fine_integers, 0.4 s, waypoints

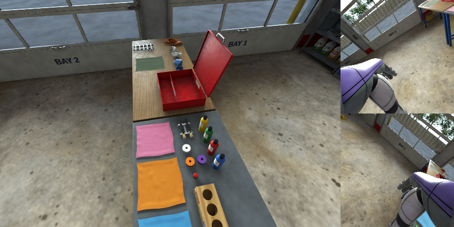R 409 -412 1266, 0 0 -100, 100 0 0, 96, tips 15 -12 123, 21 106 124, 4 106 125, -13 107 122. L 370 121 1333, 0 0 -100, -100 0 0, 96, tips 15 12 123, 21 -106 124, 4 -106 125, -13 -107 122. Base. Camera 775 -1004 1734, 60 -24 -76, -40 -92 -2
40942,-41239,126569,22216,22200,36,9600,1494,-1205,12306,2111,10566,12423,395,10634,12532,-1254,10669,12162,36986,12097,133269,22204,-22197,-12,9600,1506,1202,12308,2107,-10568,12423,399,-10622,12529,-1252,-10688,12155,0,0,0

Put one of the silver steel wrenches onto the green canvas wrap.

40950,-41337,126520,22224,22203,1,9600,1492,-1200,12307,2112,10562,12425,393,10631,12533,-1256,10666,12164,37014,12000,133243,22210,-22202,-8,9600,1506,1201,12308,2107,-10567,12423,399,-10622,12529,-1252,-10688,12155,7823,-645,-1661
